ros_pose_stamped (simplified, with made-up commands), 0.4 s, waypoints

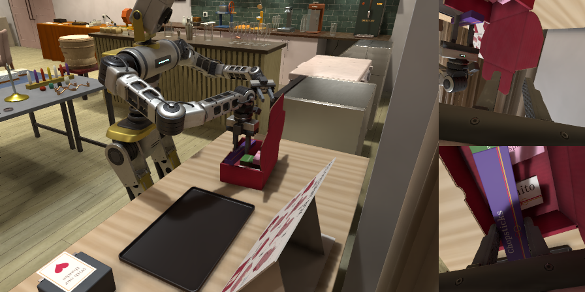R 465 -68 904, -1 0 -100, 99 -14 -1, 36. L 485 221 1016, 50 -82 -28, 85 52 0, 33. Base. Camera 784 -1081 1445, -33 83 -45, 93 38 0
right_pose: {position: {x: 0.4653, y: -0.0679, z: 0.9035}, orientation: {x: -0.754, y: -0.657, z: 0.004, w: 0.001}}
right_gripper: {position: 0.0356}
left_pose: {position: {x: 0.4847, y: 0.2213, z: 1.0162}, orientation: {x: 0.390, y: 0.700, z: -0.294, w: 0.521}}
left_gripper: {position: 0.0332}
base: {forward: 0.0000, left: 0.0000, turn_left: 0.000}

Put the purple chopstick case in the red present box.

right_pose: {position: {x: 0.4566, y: -0.0035, z: 0.9006}, orientation: {x: -0.709, y: -0.705, z: 0.003, w: 0.000}}
right_gripper: {position: 0.0327}
left_pose: {position: {x: 0.4846, y: 0.2213, z: 1.0163}, orientation: {x: 0.391, y: 0.699, z: -0.294, w: 0.522}}
base: {forward: -0.0001, left: 0.0000, turn_left: 0.000}
